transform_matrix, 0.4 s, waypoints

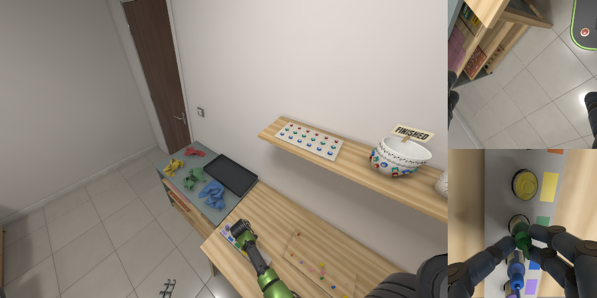R 447 -118 859, -8 5 -99, -84 53 10, 9, tips 0 -15 145, 12 14 147, -12 7 146. L 166 212 1011, 48 -5 -88, -87 8 -48, 126, tips 0 75 145, 12 -74 147, -12 -74 147. Base. Camera 115 -3 1845, 76 -3 -65, -4 -100 0
right matrix: -0.537 -0.839 -0.084 0.447 -0.844 0.534 0.055 -0.118 -0.001 0.100 -0.995 0.859; gripper: 0.009; thumb: 0.000 -0.015 0.145; index: 0.012 0.014 0.147; middle: -0.012 0.007 0.146
left matrix: -0.090 -0.873 0.479 0.166 -0.996 0.078 -0.046 0.212 0.002 -0.481 -0.877 1.011; gripper: 0.126; thumb: 0.000 0.075 0.145; index: 0.012 -0.074 0.147; middle: -0.012 -0.074 0.147
base: 0.000 0.000 0.000

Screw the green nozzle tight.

right matrix: -0.999 0.035 0.004 0.447 0.036 0.996 0.087 -0.122 -0.001 0.087 -0.996 0.859; gripper: 0.000; thumb: 0.000 0.001 0.139; index: 0.012 0.002 0.141; middle: -0.012 -0.004 0.141
left matrix: -0.090 -0.874 0.478 0.166 -0.996 0.078 -0.046 0.212 0.003 -0.480 -0.877 1.011
